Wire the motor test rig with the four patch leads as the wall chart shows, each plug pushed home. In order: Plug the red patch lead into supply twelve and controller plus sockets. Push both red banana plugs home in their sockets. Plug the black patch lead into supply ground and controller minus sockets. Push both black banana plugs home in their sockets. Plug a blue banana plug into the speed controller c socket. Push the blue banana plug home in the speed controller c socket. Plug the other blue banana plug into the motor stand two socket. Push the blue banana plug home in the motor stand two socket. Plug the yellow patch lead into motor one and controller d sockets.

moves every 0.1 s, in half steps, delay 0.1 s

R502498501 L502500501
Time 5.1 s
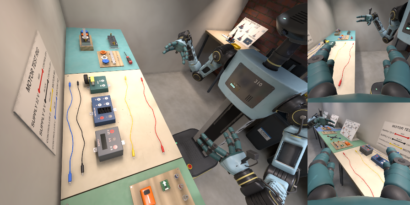C547 R551596437466514407407484532112t519434631i519566631m481566631r481434631e620644471 L580605314469507595595501531112t519566631i519434631m481434631r481566631e661635288

R502494501 L502494501
R502482501e500482500 L502482501e500482500
R502464500e500464500 L502462500e500464500
R502446500e498448500 L502444500e498448499
R502432500e493442506 L502432500e495442497
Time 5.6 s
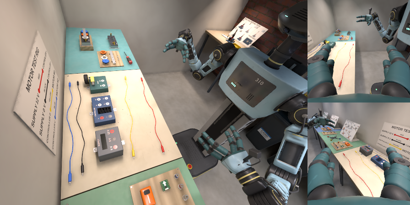C547 R551591437465514407407485532112t519434631i519566631m481566631r481434631e620639472 L580600314469507595595501531112t519566631i519434631m481434631r481566631e661630288

R502436501e495442503 L502436501e498442499
R502438501e497442503 L502438501e498442499
R502444501e500444500 L502444501e500444500
R502444500e500446500 L502444500e500444500
R502452500e505448495 L502454500e502448501
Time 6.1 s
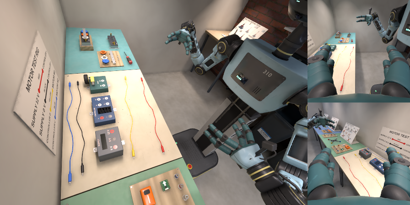C547 R551578437465514407407485532112t519434631i519566631m481566631r481434631e619627472 L580588314469507595595501531112t519566631i519434631m481434631r481566631e660618288

R502468500e508460492 L502468500e503460503
hold
hold
hold
R502498501
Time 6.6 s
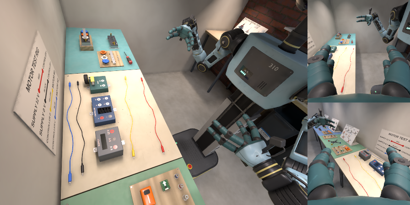C547 R551575436465514407407485532112t519434631i519566631m481566631r481434631e620622471 L580584314469507595595501531112t519566631i519434631m481434631r481566631e661613288

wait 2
R497454480472494489500t500508500i500492500m500492500r500508500 L490466501524492488500t500492500i500509500m500509500r500491500
R490410461446486475500t500512500i500488500m500488500r500512500 L477434498547484475500t500488500i500512500m500512500r500488500
R486376452428478461500t500511500 L467412494567482464500t500488500i500512500m500512500r500488500
R485368458422474454500t500511499i500489499m500489499r500511499 L466406488574484460500t500489500i500511500m500511500r500489500
R488372470424470447500t500511500i500489500m500489500r500511500 L470408481578488457500t500489500i500511500m500511500r500489500
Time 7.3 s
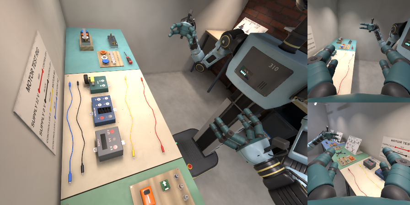C547 R549564432471496404404501529095t519445631i519556632m481556632r481444632e614622471 L577576314463493593592485536095t519555631i519444631m481444631r481556631e660614290

R489378480427466442500t500511500i500489500m500489500r500511500 L473412474580492457500t500489500i500511500m500511500r500489500
R487388491431462439500t500512500i500488500m500488500r500512500 L477420469580496457500t500489500i500511500m500511500r500489500
R481396499434460436500t500512500i500489500m500489500r500511500 L478428462580498457500t500489500i500511500m500511500r500489500
R476406504438460435500t500512500i500489500m500489500r500511500e467490500 L478436456580502457500t500489500i500511500m500511500r500489500
R471416507441458432500t500510500i500488500m500488500r500512500 L477442452580504459500t500489500i500511500m500511500r500489500
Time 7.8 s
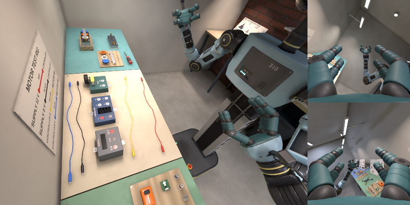C547 R546537428485455412414549490059t519464631i519539631m481539631r481461631e601620469 L570557307449458575577438517061t519537631i519460631m481460631r481540631e659617293

R466426511443458432500t500505500i500494500m500494500r500506500 L478450448580506459500t500495500i500510500m500510500r500490500
R460436512445458430500t500503500i500495500m500495500r500505500 L477460444580508459500t500496500i500505500m500505500r500495500
R454446512449456429500t500504499i500494499m500494499r500506499 L478468440580510459500t500496499i500505499m500505499r500495499
R447456510448456427500t500513497i500482496m500482496r500518496 L476476438580510459500t500486496i500517495m500517495r500483495
R442468507450456426500t500505499i500493499m500493499r500507499 L475486436581512461500t500499500i500502500m500502500r500498500
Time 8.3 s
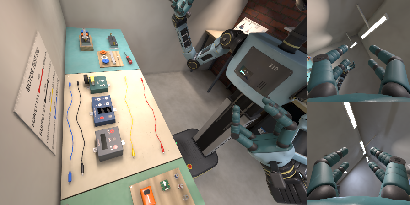C547 R537523430481432429454570445040t519473631i519529631m481529631r481471631e597618471 L564547296437440550554420473040t519528631i519471631m481471631r481529631e661618294

R437478504452456426500t500497501i500502501m500502501r500498501 L473496435581512461500
R432490499454456425500 L472508433581512463500
R426500494454456425500i500506501m500506501r500494501 L472516433581512463500
R424512486454456425500 L473526435581510463500i500498500m500498500r500502500
R423522481455456423500 L473536437582510465500
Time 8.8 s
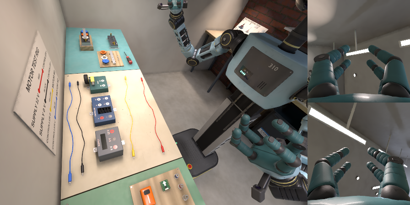C547 R523519431463425445510556417039t519472631i519527631m481527631r481473631e595614476 L558547282423440521529438427038t519527631i519473631m481473631r481527631e666615289

R423534474457458422500 L474546439582508465500
R424546468457458420500 L475556442582508465500
R426558461459462420500 L477564450582506465500
R428570454460462417500 L480572454582504465500
R435582447462464415500 L486582460582502465500
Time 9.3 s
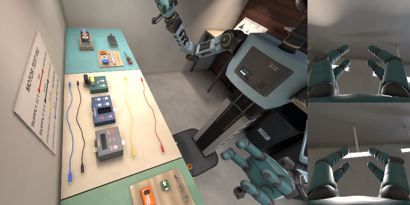C547 R508526426443433453551516416040t519472631i519528631m481528631r481472631e593609481 L552557270411454498513478403039t519528631i519472631m481472631r481528631e671610284

R441594441464466414500 L489588466582500465500
R451606436465470412500 L495594474582496465500
R462616433467474411500 L499598482582494465500
R474626432470478409500 L508602490581490463500e515480486
R488634431474480408500e480472509 L514604498579488463500
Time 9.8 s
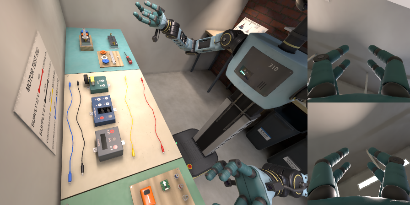C547 R495545414422461451562460433040t519472631i519528631m481528631r481472631e590602485 L549575263403484480515532406039t519528631i519472631m481472631r481528631e677604278

R503640433478484405500e481478505 L523606509579486461500
R519646437481488404500e481484499 L531606515576484460500
R533648444485494403500e482490494 L538604521576480458500
R547650449490500404500e482498488 L546604527573476456500
R561650457496506404500 L556600533571474453500
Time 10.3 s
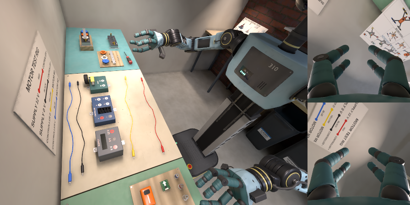C547 R495575401416506446526418449040t519472631i519528631m481528631r481472631e587599486 L554598264407525472537569438040t519528631i519472631m481472631r481528631e679602277

R574648467500510405500 L566598539568472452500
R588642480507514407500 L575592543566468450500
R597636492512518408500 L582588547563466447500
R605628506518522411500 L592580551560462443500
R612620519523526412500 L600572553555460440500
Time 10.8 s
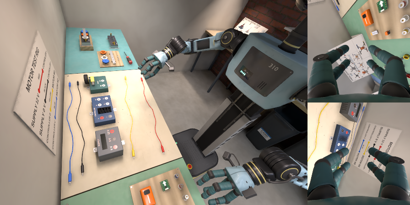C547 R510606394434557452466420451040t519472631i519528631m481528631r481472631e584602482 L567619271429566477570570484040t519528631i519472631m481472631r481528631e680603279

R620610533530530416500 L611564554550458438500
R625600546537534418500 L617556555545458435500
R627586560546536422500e486508479 L626546554538456432500e495496495
R621570568550534429500e477486491 L625536551533458434500e499474480
R589546556539524451500e477480500 L593522534520470449500e502468477
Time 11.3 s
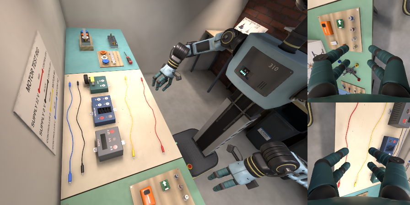C547 R538632402476595481417470453040t519472631i519528631m481528631r481472631e582604477 L593634284474596491591527531040t519528631i519472631m481472631r481528631e680603279

R548522535524514473500e484484502 L554510517511482470500
hold
hold
hold
hold
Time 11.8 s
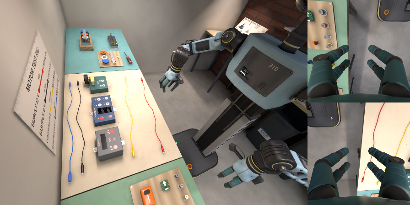C547 R547636408492600497410491458040t519472631i519528631m481528631r481472631e580602477 L603636287492600496590509542040t519528631i519472631m481472631r481528631e680600276

B502498500
B507491498
B514481496
B521471495
B527462494
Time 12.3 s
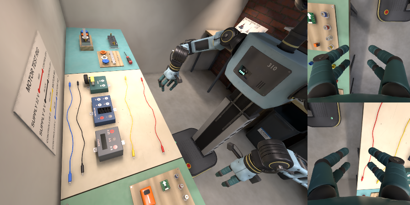C547 R544635410491600497410491458040t519472631i519528631m481528631r481472631e577602480 L599637289491600497590509542040t519528631i519472631m481472631r481528631e675601279

B532455492
B535450491
B538447490
B539446490
B538447491
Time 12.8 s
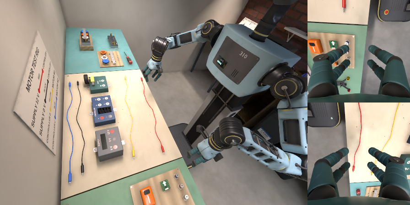C547 R515636431491600497408491461040t519472631i519528631m481528631r481472631e549602501 L566637308492600497592509539040t519528631i519472631m481472631r481528631e640601296

B535451491
B532456492
B527462493
R505498497500500500500 B522470495
R505498497 B515480496
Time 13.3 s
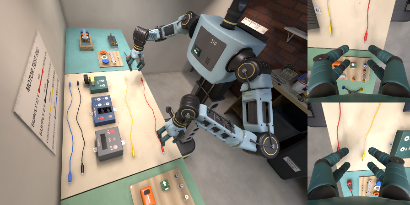C547 R490636450492600497407491464040t519472631i519528631m481528631r481472631e528602518 L538636326492600497593509536040t519528631i519472631m481472631r481528631e614600311

B507490498
hold
hold
hold
hold
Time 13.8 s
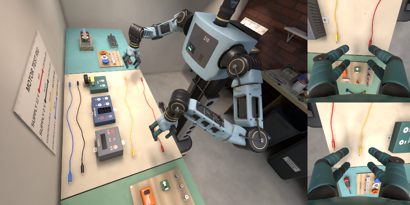C547 R488636453491600497407491464040t519472631i519528631m481528631r481472631e526602520 L535636328491600497593509535040t519528631i519472631m481472631r481528631e611600312

hold
hold
hold
hold
R541518516490504492500e525470547 L519532503508506500500
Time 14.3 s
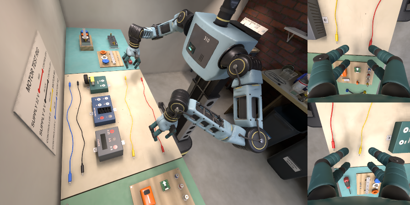C547 R487636453492600497407491464040t519472631i519528631m481528631r481472631e526602520 L534636328492600497593509535040t519528631i519472631m481472631r481528631e611601312

R576540530480510487500e552448584 L535564509514512498500
R600570534482512486500 L547592515515516494500
R602590527491510488500 L549598521508516492500
R591598518504510491500 L537592517502512491500
R575598512513510493500 L526582514498508492500
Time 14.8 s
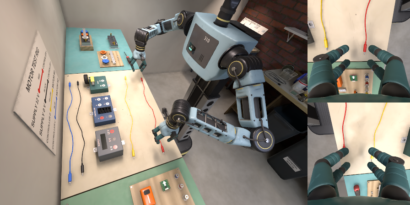C547 R500646457497599489405494470040t519472631i519528631m481528631r481472631e535595532 L540649330494600504596504529040t519528631i519472631m481472631r481528631e618600313

R555582506513508495500 L515566509499504494500
R536564503512506497500 L508550508499502496500
R521540503 L505530505
hold
hold
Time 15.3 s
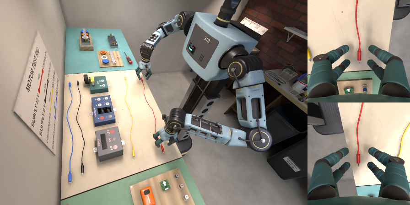C547 R511662459501600496403500475040t519472631i519528631m481528631r481472631e540600531 L543662332499600504597500525040t519528631i519472631m481472631r481528631e619603316

L502500501
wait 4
R502498501 L502498501
hold
hold
hold
R500520502t500505500i500495500m500495500r500505500 L502518501t500495500i500505500m500505500r500495500
R499538502 L503536503
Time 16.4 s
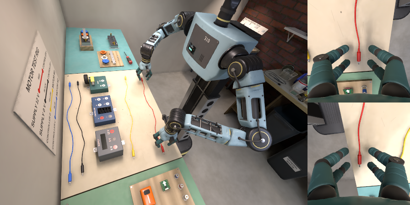C547 R511662459501600497403500475040t519472631i519528631m481528631r481472631e540601531 L544663332499600504597500525040t519528631i519472631m481472631r481528631e619604316

R498548500t500506500i500495500m500495500r500505500 L503546503t500495500i500505500m500505500r500495500
R500542500t500506500i500495500m500495500r500505500 L501540504t500495500i500505500m500505500r500495500
R502530500i500495500m500495500r500505500 L503530503t500495500i500505500m500505500r500495500
R502518500t500504499i500494499m500494499r500506499 L502518501t500496499i500506499m500506499r500494499
Rt500514495i500479492m500479492r500521492 L502510501t500485495i500522492m500522492r500478492
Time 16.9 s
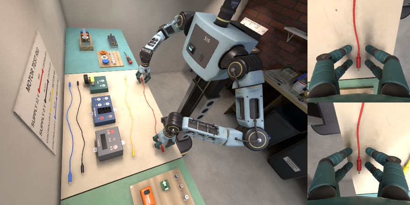C547 R511670459501600497403500475025t519480631i519521631m481521631r481479631e541603530 L544670333499600504597500525025t519520631i519479631m481479631r481521631e619606318

R500504500t500506498i500492498m500492498r500508498 Lt500494498i500509497m500509497r500491497
Rt500498501i500503501m500503501r500497501 Lt500503501i500497501m500497501r500503501
Rm500509504r500491504 Lt500508503m500491503r500509503
Rt500494502m500509503r500491503 Lm500491503r500509503
Rm500504501r500496501 Lm500496502r500504502
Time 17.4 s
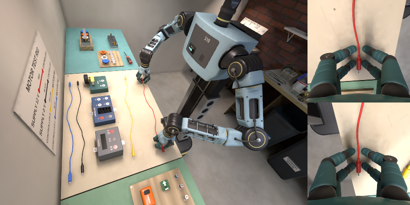C547 R511671459501600497403500475015t519484630i519515630m481515630r481484630e542604529 L544671333499600504597500525015t519516630i519486630m481485630r481515630e619606318

Lm500499501r500502501
R502502501r500497501
R502504501m500502501
hold
hold
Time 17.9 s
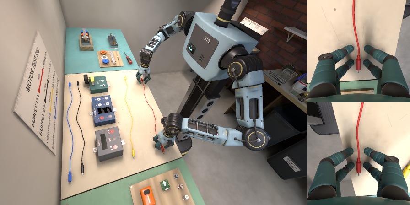C547 R511671459501600497403500475020t519482631i519518631m481518631r481482631e542604529 L544671333499600503597500525020t519518631i519482631m481481631r481518631e619606318

hold
R502502501t500505500i500496500m500496500r500503500 Lt500495500i500504500m500506500r500495500
R502500501r500504500
Rt500505500m500495500 Lt500495500r500495500
Rt500505500i500496500m500495500r500505500 Lt500495500i500504501m500506500r500495500
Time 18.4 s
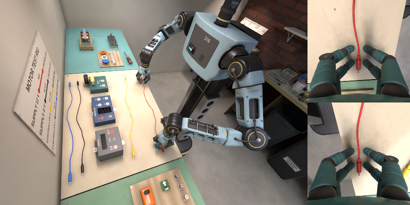C547 R511671459501600497403500475014t519486631i519516631m481516631r481484631e542604529 L544671333499600503597500525014t519514631i519485631m481485631r481515631e619606318

Rt500505500i500496500m500495500r500504500 Lt500495500i500504501m500506500r500495500
Rt500505500i500496500m500495500r500504500 Lt500495500i500504500m500506500r500495500
Rt500505500i500496500m500495500r500504500 Lt500494500i500506500m500501500r500499500
Rt500505500i500496500m500499500r500499500 Lt500495500i500506500m500501499
Rt500504500i500496501m500500499r500499500 Li500506500r500500499
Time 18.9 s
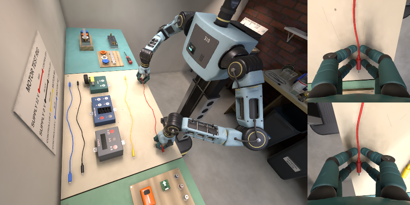C547 R511671459500600497403500475003t519492631i519511631m481513632r481488631e542604529 L544671333499600503597501525002t519508631i519489631m481488632r481512632e619606318

Rt500505500i500496501 Lt500494500i500506500
Rt500506500i500495500 Li500507499
Ri500494499 Li500508499
Ri500492499 Lt500492496i500512495m500510497r500491497
Rm500501500 Lt500487493i500519490m500517493r500483493
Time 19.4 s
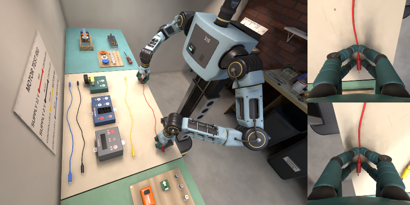C547 R511671459501600497403500475000t519496633i519509633m481513631r481487631e542603529 L544671333499600503597501525000t519505633i519492633m481488632r481513631e619606318

Rt500506497i500493497m500497499r500504499 Lt500484491i500525486m500522490r500478490
Rt500511494i500486492m500490496r500511495
Rt500516491i500479488m500483492r500518492
Rt500516491i500477487m500482492r500519491
hold
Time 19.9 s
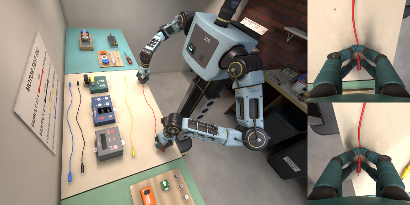C547 R511671459501600497403500475000t519497632i519508632m481511630r481490630e542604529 L544671333499600504597500525000t518504632i519493633m481489631r481510631e619606318

hold
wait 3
R502494500 L502494500
R502486501 L502486500
R500476500 L502476500
R500468502 L502468501
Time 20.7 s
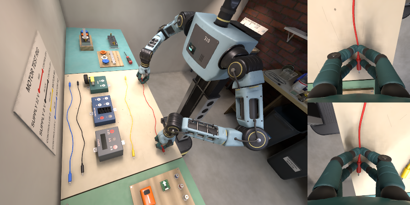C547 R511670459501600497403500475000t519498632i519508632m481511630r481490630e541603530 L544670333499600504597500525000t518504632i519493633m481489631r481510631e619606318

R502474501 L502474501
hold
hold
L500498500
hold
